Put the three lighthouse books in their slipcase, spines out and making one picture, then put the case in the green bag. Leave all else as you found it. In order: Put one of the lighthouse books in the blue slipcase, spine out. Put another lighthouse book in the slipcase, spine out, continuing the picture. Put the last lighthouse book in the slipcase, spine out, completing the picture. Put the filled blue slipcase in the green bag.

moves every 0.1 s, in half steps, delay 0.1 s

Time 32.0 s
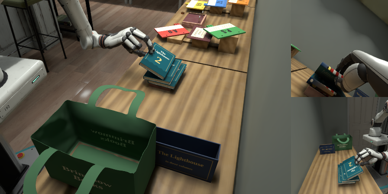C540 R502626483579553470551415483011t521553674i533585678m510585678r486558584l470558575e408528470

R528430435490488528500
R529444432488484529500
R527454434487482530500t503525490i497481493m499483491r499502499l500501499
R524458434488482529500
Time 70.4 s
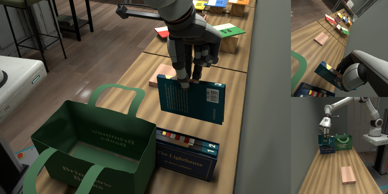C540 R528592377510597479549513586011t522553675i533585678m509585677r486562579l469559572e412497391

R499504445499478511500
R499508469499486508500
R499504487
hold
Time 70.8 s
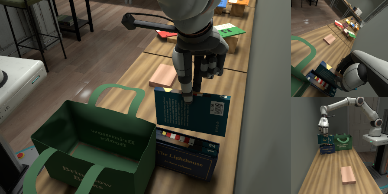C540 R527593366506598481534516592011t522553675i533585678m509585677r486562579l469559572e420506383

hold
hold
R498498501t503527490
hold
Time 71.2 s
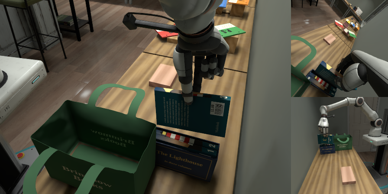C540 R527593366506598480535516592011t522553675i533585678m509585677r486562579l469559572e421507383

R497498503
R498498504
hold
R498496501500498500500
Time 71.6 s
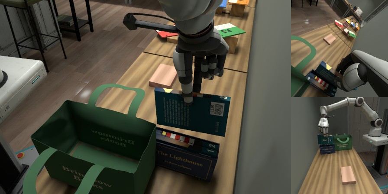C540 R527594366506598480535517592011t521552676i533585678m509585677r486562579l469559572e421507383

R497496500
hold
R497500500
R494504500497500500500
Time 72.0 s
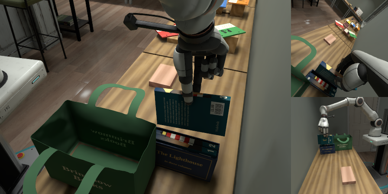C540 R527594366506598480534517593011t521552676i533585678m509585677r486562579l469559572e421507383

R493508501
R493508504498498501500
R494508502498498501500
R494506500
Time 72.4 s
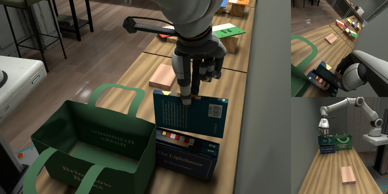C540 R526596367505598479533518593011t521552676i533585678m509585677r486562579l469559572e421507383

R493504495497500500500
R493500492
R492498491
R494498490
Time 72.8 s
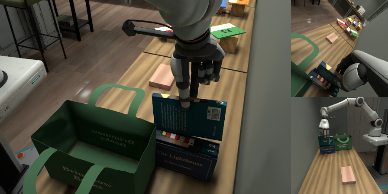C540 R526598366505597478533519592011t521552676i533585678m509585677r486562579l469559572e421507383

R494498490
R495502494
R495506497
R497508500
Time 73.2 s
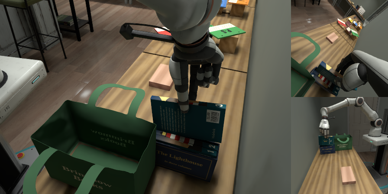C540 R525599364505597478533519592011t521552676i533585678m509584677r486562579l469559572e421507382

R496506501
R491504502
R487500503t502528489i498483493m499484492
R487500503
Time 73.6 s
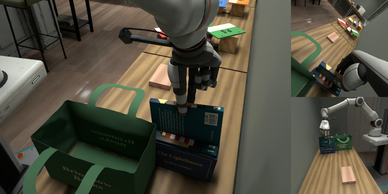C540 R524601364505597478533519592011t521552676i533585678m509584677r486562579l469559572e420507383

R493502501501500502500
R499506498503500503500
R503510497504500505500
R503508497504500505500
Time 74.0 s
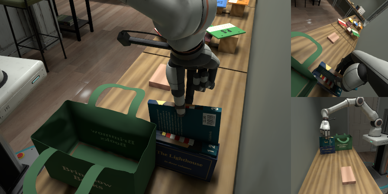C540 R523602364504598479533518593011t521552676i534584677m509584677r486562579l469559572e420507382

R502506496
R502506496503500503500
R505506496504500505500
R507506496505500506500
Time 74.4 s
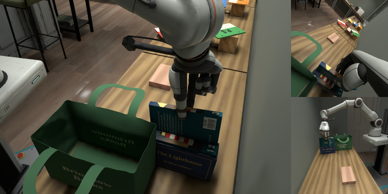C540 R524605363501598482532517593011t521552676i534584677m509584677r486562579l469559572e424512380

R507504496505500506500
R505504496504500505500
hold
hold
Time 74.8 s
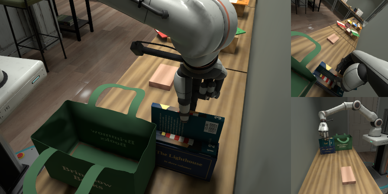C540 R526606363498599485532515594011t521552676i534584677m509584677r486562579l469559572e427516378

R498496501
hold
R500498500
R500510497504498502500
R500526497507496502500
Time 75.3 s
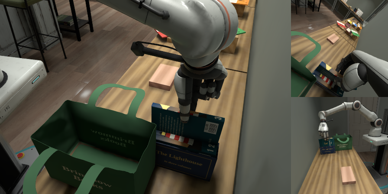C540 R526606363498599485532515594011t521552676i534584677m509584677r486562579l469559572e427516378

R500542497506498500500
R500548500
R497550503
R497546503t501521492i498487495m499487494
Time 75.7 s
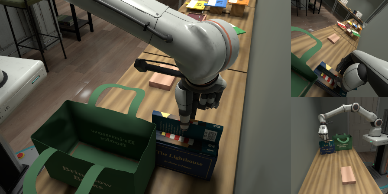C540 R526615362497599488531512594011t521552676i534584677m509584677r486562579l469559572e430522376

R498526501t500507498i499496499m500496498
R497508500t500499500i500501500m500501500
Rt500499500i500501500m500501500
Rt500499500i500502500m500502500
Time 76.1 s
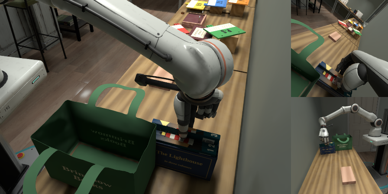C540 R526622363497599488531512594014t521550676i534585678m509585677r486562579l469559572e431524376

Rt500498500i500502500m500502500
Rt500496500r500499502l500499502
Rt500495500m500502500r500497509l501497508
R497492497502500499500t500491500i500507500m500507500r500498506l501498505
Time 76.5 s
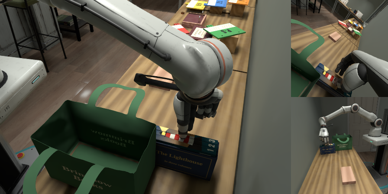C540 R526622362497599488530512594018t521548676i534588678m509588677r486561579l469559572e431523376

R496484493504502499500t500486500i500512500m500512500r500496506l502497505
R494484487509502498500t500483500i500516500m500516500r500497505l501498504
R493490482513502497500t500482500i500517500m500517500l501498504
R494494481514502498500t500483500i499516500m500516500r500500503
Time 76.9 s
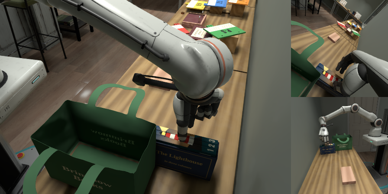C540 R526619361498600491531509595045t521534676i534600678m509600677r486556588l470555580e431523374

R494496484514502498500r500500502l500500502
R496498490r500501502l500501502
Ri500502500r500501502
Rl500501501
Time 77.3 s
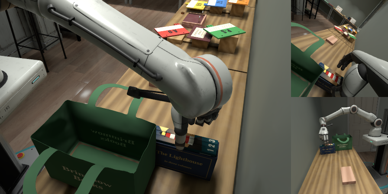C540 R525619358500600501533499595077t521517676i533615678m509616677r486556592l470555583e430526370

hold
R497498500
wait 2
R496498501
hold
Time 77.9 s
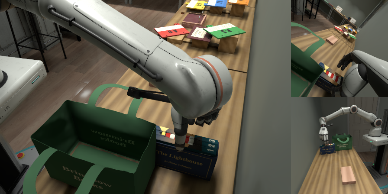C540 R525619358500600500533500595078t521516676i533616678m509616677r486557593l469555584e430526370

R497498500
hold
R497498500
R496506501t500501500i500499500m500499500
R494524502500502500500
R495538504
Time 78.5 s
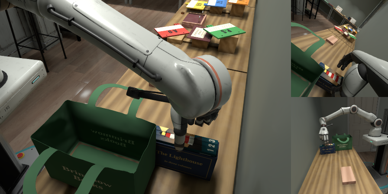C540 R525620358500600500533500595078t521517676i533616678m509616677r486557593l469555584e430526370

R495542504500500500500
R497538503t500502500
R497534500t501508500i500497500m500497500r499500499l501500499
R498526501t500503500i500498500m500498500r499500501l501500500
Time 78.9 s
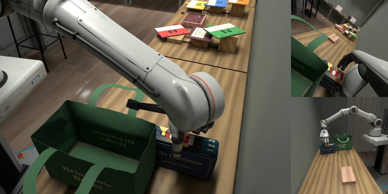C540 R524628359499600500533500594076t521517676i533615678m509615677r486557593l469555584e431528370

R498516501t500505500i500495500m500496500
R498508501t500503500i500495500m500496500r500500501l500500501
R497504500m500496500
Rt500503500i500495500m500496500
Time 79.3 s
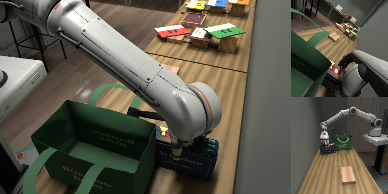C540 R524633359499600500533500594066t522524676i533610678m509611677r486557594l470555584e432530369

R497500500t500503500i500495500m500496500
Rt500503500m500496500
Rt500503500i500501500m500496500
Rt500503500i500501500m500501500
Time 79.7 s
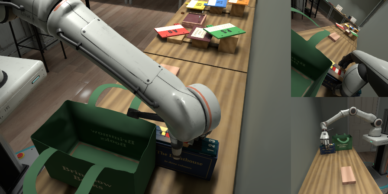C540 R524633359499600500533500594058t522527676i533606678m509606678r486557594l470555585e432530369

Rt500503500
Rt500506499i500496499m500496499r500500499l501500499
Rt501518497i499489499m499488498r500500496l501501497
Rt502530492i499483497m499482495l501501496
Rt503533492i499483497m499482495r500500496l501501496
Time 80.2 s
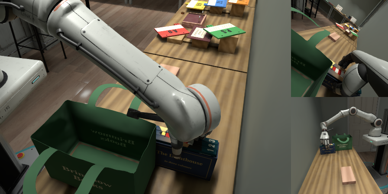C540 R524633359499600500533500594052t522531676i533604678m509605678r486557592l470556583e432530369

Rt503534491i499482496m499481495r500500496l501501496
Rr500500496
R498488501r500501496l500501497
R500470506r500501496l500501497
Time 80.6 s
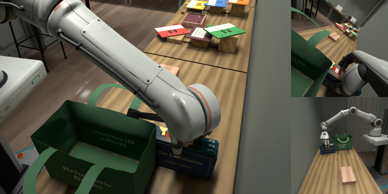C540 R524633359499600500533500594048t522533676i534602678m509603678r486557587l470557578e432531369

R503444513
R508416525r500501496l500501497
R511396530502502499500
R510388526503504500500t502534490r499501497l500501497
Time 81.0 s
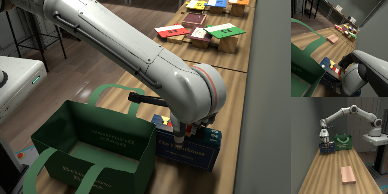C540 R525622362500600500533500594049t522532676i534602678m509602678r486558582l469559574e431526371

R506384516504506499500
R502386506505506496500r499502499
R493388498505506496500
R481390490502506496500
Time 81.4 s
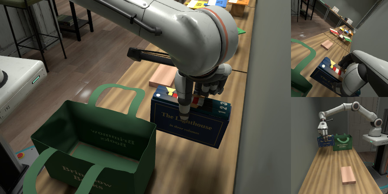C540 R527599365501600503537497593049t522532676i534602678m509603678r485559580l469559572e427518374

R466396482502504496500r500502499
R445406476500502497500
R425428475
R408450474498500501500
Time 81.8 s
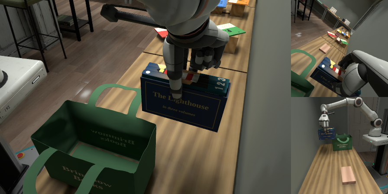C540 R519580361505600503540496592049t522532676i534602678m509602678r486561579l469559572e418508376

R401472475500498506500
R397488476501496507500
R395498480501496507500
R395504483
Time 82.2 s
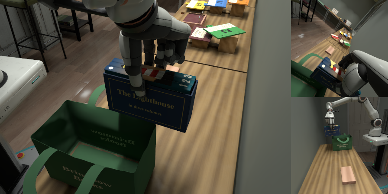C540 R497575356503600503538496592049t522532676i534602678m509602678r486561579l469559572e404496378

R395506486500498506500
R392508486498496507500
R402510488497496505500
R424514489
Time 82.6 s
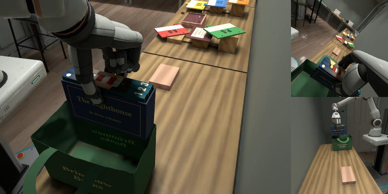C540 R475578353501600502537498593049t522532676i534602678m509602678r486561579l469559572e391488382

R452514494498498504500
R479506497
hold
hold
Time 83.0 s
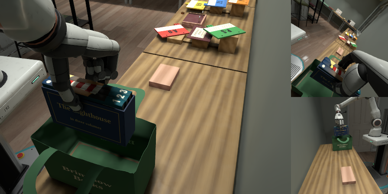C540 R466581351500600501536500593049t522532676i534602678m509603678r486561579l469559572e385486384

hold
hold
R496514501
R494540502
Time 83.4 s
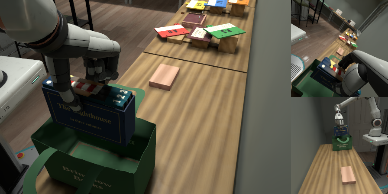C540 R466581351499600501536500593049t522532676i534602678m509603678r486561579l469559572e386486384

R494564502500502500500
R496574501
R497582503499500498500
R498582501
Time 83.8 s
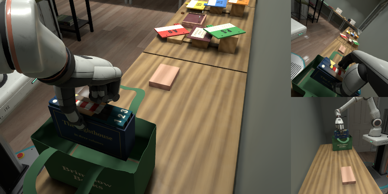C540 R466597352499600501537500593049t522532676i534602678m509602678r486561579l469559572e389488381

R496582501
R497580500
R497580500
R498578501t501534490i498484496m500482493
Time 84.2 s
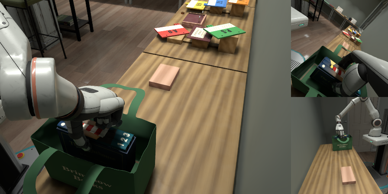C540 R466617352499600500536500593049t522532676i534602678m509603678r486561579l469559572e395492376

R496562501
R497542500
R500524500t503537490i498481496m499480494
R498514501
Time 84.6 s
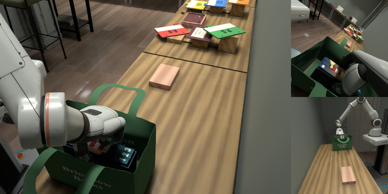C540 R466631352499600500536500593049t522532676i534602678m509602678r486561579l469559572e401498370

R497504503
hold
hold
hold
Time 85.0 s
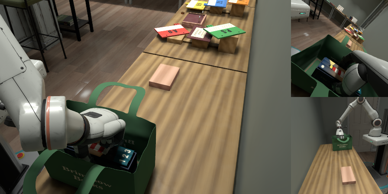C540 R466633352500600500536500593049t522532677i533602678m509602678r486561579l469559572e402498370

R498492501
hold
Rt503538488i498480495m499480493
hold
R498492501
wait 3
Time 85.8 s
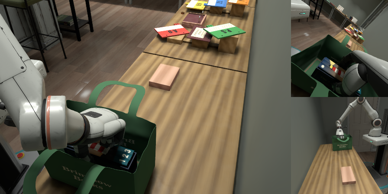C540 R466633352500600500536500593049t522532677i534602678m509602678r486561579l469559572e401498370

Rt503538489
R498500501t502533491i498483496m499483494r500499501l501499501
R498504501t501515497i499495499m500494498r500497504l502497504
R497506500t499496500i500506500m500506500r500498508l502496508
Rt499490500i500509500m500509500r500498508l500500508
Rt499488500i500510500m500509500l500499507
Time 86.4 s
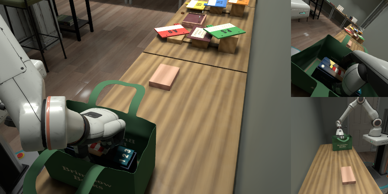C540 R466633352500600500536500593054t522530677i533605678m509605678r486559586l470556578e402498370

Ri500506500r500500503l500499505
R498498501t500497500i500501500m500501500r500500503
Rt500501500r500500503
Rr500500503
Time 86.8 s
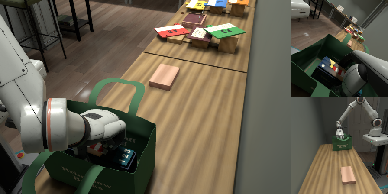C540 R466634352499600500536500593071t521520677i533612678m509612678r486558591l469555584e402499369

Rr500499502
R498486501
R498470501
R498452501
R497438503
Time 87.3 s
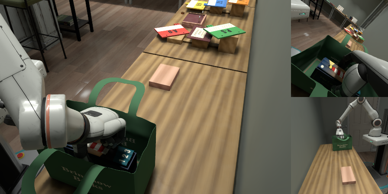C540 R466631352500600500536500593069t521521677i533612678m509612678r486557593l469555584e401498370

R496430501
R497428500
R498424501
R498420501
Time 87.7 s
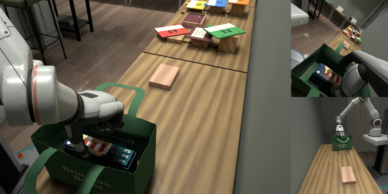C540 R465617352500600500536500593069t521521677i533612678m509612678r486557593l470555584e395492375

R498418501
R498416501
R498426501
R498444501
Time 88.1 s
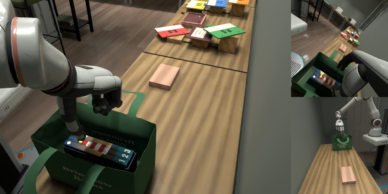C540 R466599352500600500536500593069t521521677i533612678m509612678r486557593l470555584e389488381

R497468500
R498488501
hold
hold
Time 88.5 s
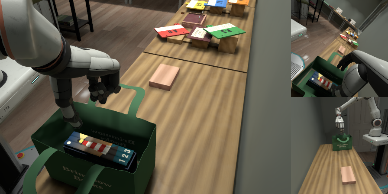C540 R465591352500600500536500593069t521521677i533612678m509612678r486557593l470555584e387487383

hold
hold
hold
hold
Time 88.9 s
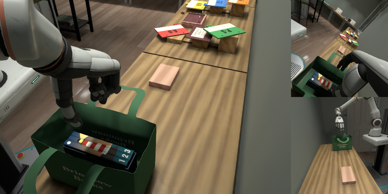C540 R466591352499600500536500593069t521521677i533612678m509612678r486557593l470555584e387487383

hold
hold
hold
hold
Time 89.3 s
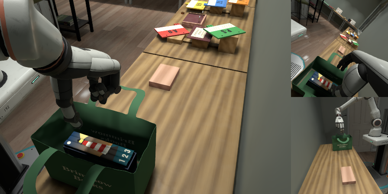C540 R466591352499600500536500593069t521521677i533612678m509612678r486557593l470555584e387487383

hold
hold
hold
hold
